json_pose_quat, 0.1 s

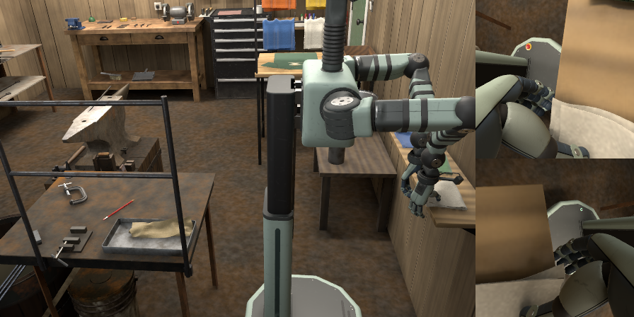R 399 -73 890, 50 36 -79, -70 -37 -61, 64, tips 13 0 104, 18 76 105, 3 76 105, -11 77 102. L 399 31 890, 50 -35 -79, 69 -39 61, 62, tips 13 -1 104, 18 -76 106, 3 -76 105, -11 -76 102. Base. Camera -73 -1282 1724, -12 87 -47, 99 12 -4
{"right": {"position": [0.399, -0.073, 0.890], "rotation": [0.298, -0.818, 0.474, -0.133], "gripper": 0.064, "thumb": [0.013, 0.000, 0.104], "index": [0.018, 0.076, 0.105], "middle": [0.003, 0.076, 0.105], "ring": [-0.011, 0.077, 0.102]}, "left": {"position": [0.399, 0.031, 0.890], "rotation": [0.292, 0.821, 0.471, 0.136], "gripper": 0.062, "thumb": [0.013, -0.001, 0.104], "index": [0.018, -0.076, 0.106], "middle": [0.003, -0.076, 0.105], "ring": [-0.011, -0.076, 0.102]}, "base": [0.000, 0.000, 0.000]}

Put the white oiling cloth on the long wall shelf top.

{"right": {"position": [0.402, -0.074, 0.889], "rotation": [0.284, -0.822, 0.478, -0.126], "gripper": 0.068, "thumb": [0.013, -0.001, 0.105], "index": [0.018, 0.078, 0.105], "middle": [0.003, 0.079, 0.105], "ring": [-0.010, 0.079, 0.102]}, "left": {"position": [0.401, 0.033, 0.889], "rotation": [0.281, 0.825, 0.473, 0.129], "gripper": 0.070, "thumb": [0.013, 0.003, 0.104], "index": [0.018, -0.079, 0.106], "middle": [0.003, -0.079, 0.105], "ring": [-0.011, -0.080, 0.102]}, "base": [0.000, 0.000, -0.001]}
